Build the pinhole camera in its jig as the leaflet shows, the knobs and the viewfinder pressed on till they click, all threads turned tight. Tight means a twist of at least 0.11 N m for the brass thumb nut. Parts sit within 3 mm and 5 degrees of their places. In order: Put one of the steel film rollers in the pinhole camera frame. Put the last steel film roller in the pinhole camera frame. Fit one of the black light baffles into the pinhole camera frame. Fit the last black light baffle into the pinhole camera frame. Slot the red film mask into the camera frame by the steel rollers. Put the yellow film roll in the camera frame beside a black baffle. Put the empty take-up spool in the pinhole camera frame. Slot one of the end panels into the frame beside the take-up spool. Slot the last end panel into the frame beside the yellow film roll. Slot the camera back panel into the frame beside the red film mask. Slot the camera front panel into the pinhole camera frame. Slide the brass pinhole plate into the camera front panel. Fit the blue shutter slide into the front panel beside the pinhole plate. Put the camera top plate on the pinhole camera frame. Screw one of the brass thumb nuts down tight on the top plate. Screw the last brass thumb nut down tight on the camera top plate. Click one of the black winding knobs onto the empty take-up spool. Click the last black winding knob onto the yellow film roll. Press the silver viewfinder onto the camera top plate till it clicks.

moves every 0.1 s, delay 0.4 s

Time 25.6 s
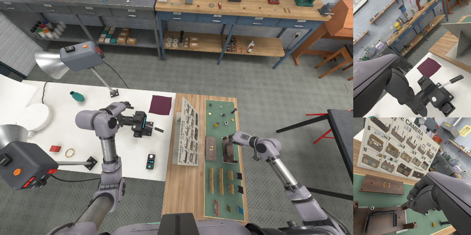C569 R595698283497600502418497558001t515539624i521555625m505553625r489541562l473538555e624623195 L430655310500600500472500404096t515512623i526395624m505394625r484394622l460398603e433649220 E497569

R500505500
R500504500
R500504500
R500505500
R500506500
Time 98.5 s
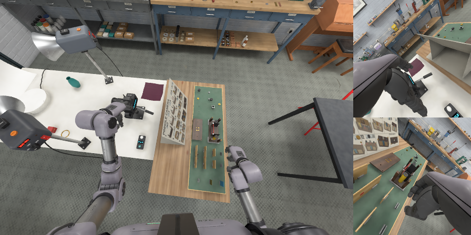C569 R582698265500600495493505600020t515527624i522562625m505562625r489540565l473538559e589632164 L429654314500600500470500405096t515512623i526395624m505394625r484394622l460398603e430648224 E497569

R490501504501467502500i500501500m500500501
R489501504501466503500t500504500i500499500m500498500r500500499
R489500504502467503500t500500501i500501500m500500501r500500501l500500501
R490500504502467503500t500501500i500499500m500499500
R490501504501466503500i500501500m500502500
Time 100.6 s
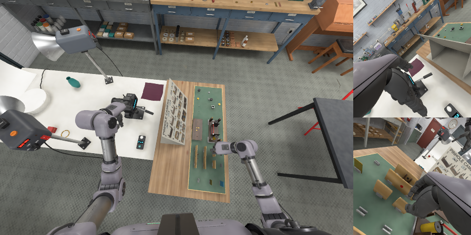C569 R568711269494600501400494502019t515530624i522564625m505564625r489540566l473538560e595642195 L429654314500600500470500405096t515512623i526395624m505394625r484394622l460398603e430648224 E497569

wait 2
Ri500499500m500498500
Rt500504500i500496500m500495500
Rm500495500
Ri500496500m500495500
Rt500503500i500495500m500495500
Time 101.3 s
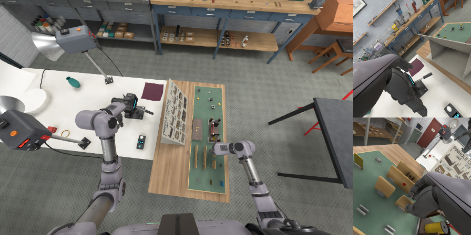C569 R568714269494600501400494502018t515530624i522564625m505564625r489540566l473538560e593643195 L429654314500600500470500405096t515512623i526395624m505394625r484394622l460398603e430648224 E497569

Rm500495500
Rt499503501i500495500m500495500
Rt499503501i500495500m500495500
Rt500504500i500495500
Rt500502500i500498500m500499500
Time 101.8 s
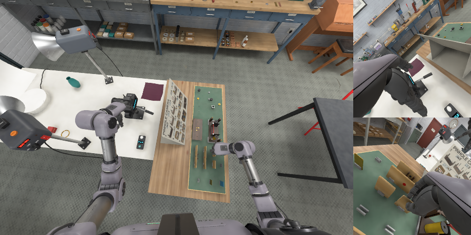C569 R568714269494600501400494502006t516535624i521557625m505556626r489540566l473538560e593643195 L429654314500600500470500405096t515512623i526395624m505394625r484394622l460398603e430648224 E497569

Rt501506498i500498499m500498498r500500499l500500499
Rt501511496i500497498m500496497r500500497l500500497
R501499500t501513496i500495498m500495497
R500490500t501511496i500494498r500500497
R500478500t501511496m500494497r500500497l500500498
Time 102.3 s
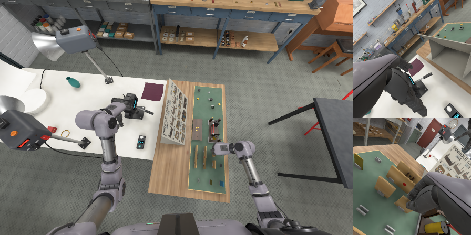C569 R568714269494600501400494502002t515536625i521553626m505552626r489540566l473538560e593643195 L429654314500600500470500405096t515512623i526395624m505394625r484394622l460398603e430648224 E497569

R501465501i499493497l500500498
R501457502500501500500r500500497l500500498
R501454509500507500500r500500497l500500498
R502458519499514500500
R504473532499523501500i500494498r500501497l500501498
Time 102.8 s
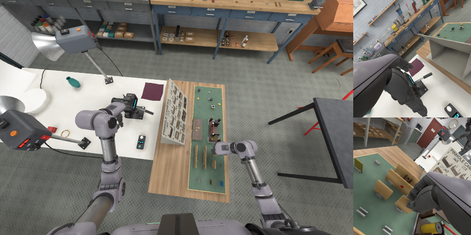C569 R568705269495600501400495502000t515538624i521553625m505552625r489540562l473538556e599640193 L429654314500600500470500405096t515512623i526395624m505394625r484394622l460398603e430648224 E497569

R505490542500530501500
R505499546500533500500
R505500547500534500500m500495498r500501499l500501498
R505500546501533499500
R506501547501534499500
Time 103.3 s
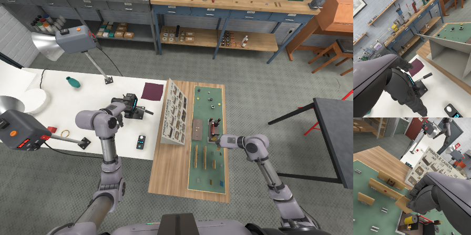C569 R570688281495600501406495533000t515538624i521553625m505552625r488541557l473538553e609634196 L429655314500600500470500405096t515512623i526395624m505394625r484394622l460398603e430648224 E497569

R505501548501534499500
R505500547501534499500
R505500546500533499500
R505501544500532499500
R504502540500529498500
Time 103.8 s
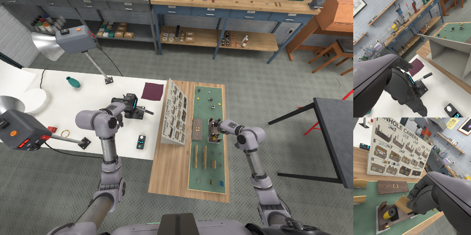C569 R573688306497600503442495581000t515538624i521553625m505552625r488542556l472539551e591645206 L429654314500600500470500404096t515512623i526395624m505394625r484394622l460398603e430648224 E497569

R502504533500524498500
R501508523501517499500
R501511513501510499500
R500509505
hold
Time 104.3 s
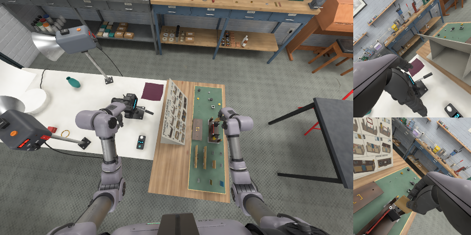C569 R576689328499600504493496600000t515538624i521553625m505552625r488542556l472539551e571650222 L429654314500600500470500404096t515512623i526395624m505394625r484394622l460398603e430648224 E497569

hold
hold
hold
R500501500
R500502500501499499500
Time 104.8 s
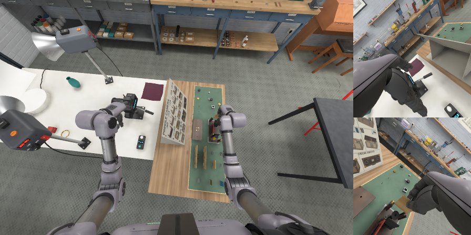C569 R576692332500600505502495600000t515538624i521553625m505552625r488542556l472539551e567650225 L429654314500600500470500405096t515512623i526395624m505394625r484394622l460398603e430648224 E497569

R500502500
R500502500501500500500
R500502501
R500502500
R500503500
R500505500
R500506500
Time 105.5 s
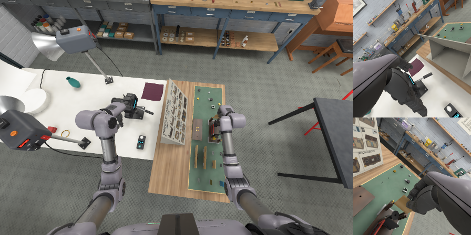C569 R576693332501600506501494600000t515538624i521553625m505552625r488542556l472539551e567650225 L429654314500600500470500405096t515512623i526395624m505394625r484394622l460398603e430648224 E497569

R500506500
R500506500
R500506500
R500505500
R500505500
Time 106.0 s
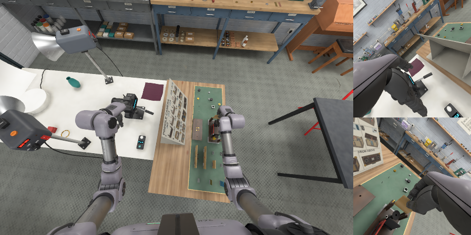C569 R576695332501600506501494600000t515538624i521553625m505552625r488542556l472539551e567650225 L429654314500600500470500405096t515512623i526395624m505394625r484394622l460398603e430648224 E497569

R500505500
R500506500
R500506500
R500506500
R500505500
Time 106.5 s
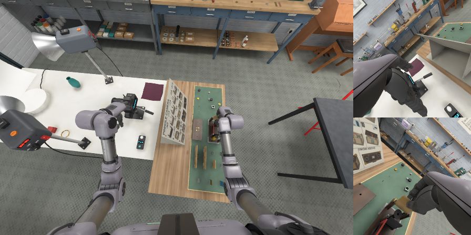C569 R576698332501600506501494600000t515538624i521553625m505552625r488542556l472539551e567650225 L429654314500600500470500405096t515512623i526395624m505394625r484394622l460398603e430648224 E497569

R500505500
R500506500
R500506500
R500505500
R500505500
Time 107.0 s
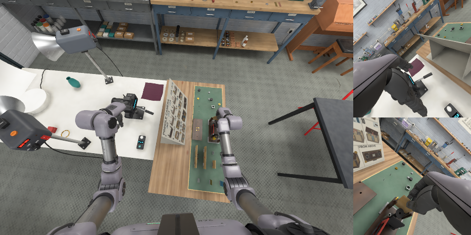C569 R576701332501600506501494600000t515538624i521553625m505552625r488542556l472539551e566650225 L429654314500600500470500405096t515512623i526395624m505394625r484394622l460398603e430648224 E497569

R500506500
R500506500
R500505500
R500505500
R500506500
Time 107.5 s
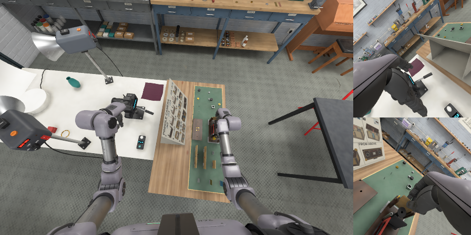C569 R576704332501600506501494600000t515538624i521553625m505552625r488542556l472539551e566650225 L429654314500600500470500405096t515512623i526395624m505394625r484394622l460398603e430648224 E497569

R500505500
R500503500
hold
hold
hold
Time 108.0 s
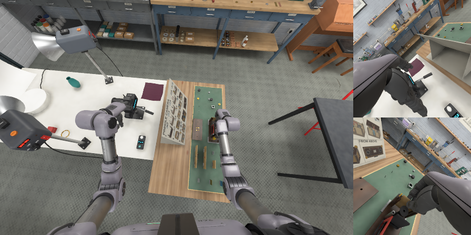C569 R576708332501600506501494600000t515538624i521553625m505552625r488542556l472539551e566650226 L429654314500600500470500405096t515512623i526395624m505394625r484394622l460398603e430648224 E497569

Rt501506499i500497499m500497499
Rt500501500i500499500m500499500
Rt500499500i500501500m500501500
hold
Rt500499499i500501499m500501499
Ri500502500m500502500
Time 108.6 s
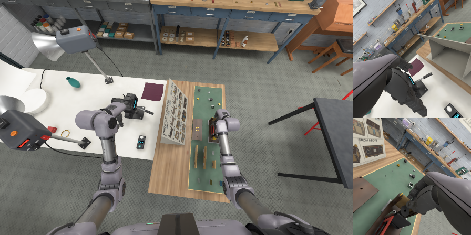C569 R576708332501600506501494600000t515538625i521553625m505552626r488542556l472539551e565650226 L429654314500600500470500405096t515512623i526395624m505394625r484394622l460398603e430648224 E497569

Rt500495500i501505500m500505500
Rt500492500i501509500m500510500r500499504l500499504
Rt500493500r500498506l501498505
Rt500497500r500498508l500499507
Rl500499505
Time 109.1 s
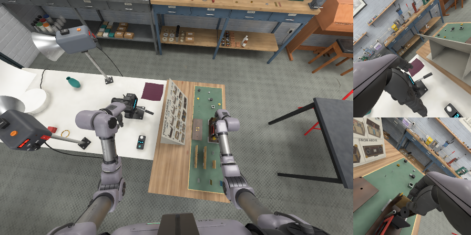C569 R576708332501600506501494600004t515536624i521556625m505554625r488542556l472539551e565650226 L429654314500600500470500405096t515512623i526395624m505394625r484394622l460398603e430648224 E497569

Rr500500504
R500495499500499500500
R500486498
R499480489500494500500
R498480476500487500500
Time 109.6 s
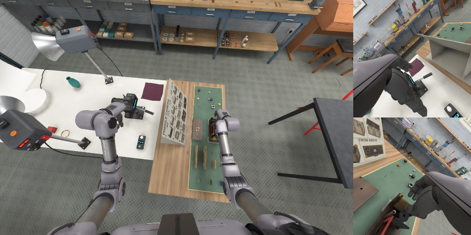C569 R576708332501600506501494600019t515530624i522564625m505563625r489540565l473538558e565650226 L429654314500600500470500405096t515512623i526395624m505394625r484394622l460398603e430648224 E497569

R497487462499480500500
R495494452499474500500
R493499447499471501500
R493501446499470501500
R494501446500470501500
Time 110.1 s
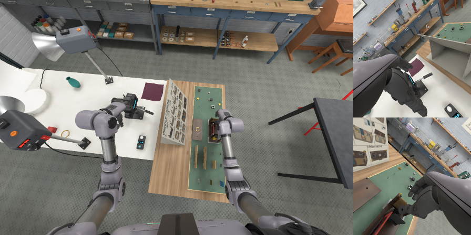C569 R576700325501600506488494599020t515529624i522564625m505564625r489540566l473537559e572651216 L429654314500600500470500405096t515512623i526395624m505394625r484394622l460398603e430648224 E497569

R494500447500471501500
R494500446499471501500
R494500446499470501500
R494501447499470501500
R494501447499471501500
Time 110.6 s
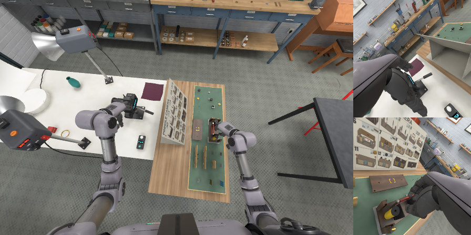C569 R572699297498600506440494580020t515529624i522564625m505564625r489540566l473537559e590644194 L429654314500600500470500405096t515512623i526395624m505394625r484394622l460398603e430648224 E497569

R494501446498471501500
R494501447498471501500
R494506453499474501500
R496515465499481501500
R497520478499488501500
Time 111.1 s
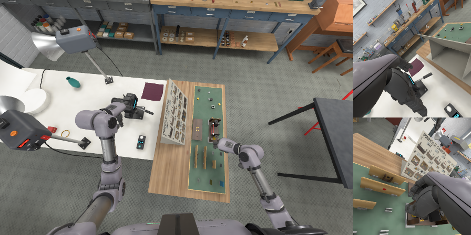C569 R569699268496600503407495537020t515529624i522564625m505564625r489540566l473537559e605632182 L429654314500600500470500405096t515512623i526395624m505394625r484394622l460398603e430648224 E497569

R499519490499494500500
R500513497
R500506500
hold
hold
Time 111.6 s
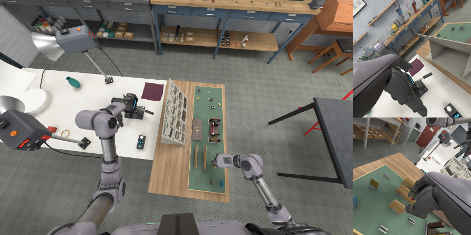C569 R566705249494600501400494502020t515529624i522564625m505564625r489540566l473537559e602632177 L429654314500600500470500405096t515512623i526395624m505394625r484394622l460398603e430648224 E497569

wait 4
R500500501
hold
hold
hold
R500507499
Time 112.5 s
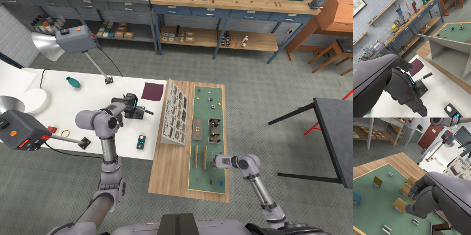C569 R566708249495600500400495502020t515529624i522564625m505564625r489540566l473537559e601633177 L429654314500600500470500405096t515512623i526395624m505394625r484394622l460398603e430648224 E497569

R500514499501500500500
R499515499
R500511499
R500507499
hold
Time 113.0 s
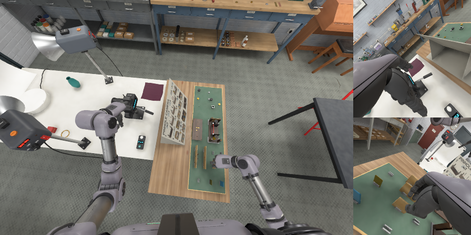C569 R566711249495600500400495502020t515529624i522564625m505564625r489540566l473537559e599634178 L429654314500600500470500405096t515512623i526395624m505394625r484394622l460398603e430648224 E497569

R500500500
hold
Rt500502500m500498500
Rt500505500i500496500m500495500
hold
Rt500504500m500495500
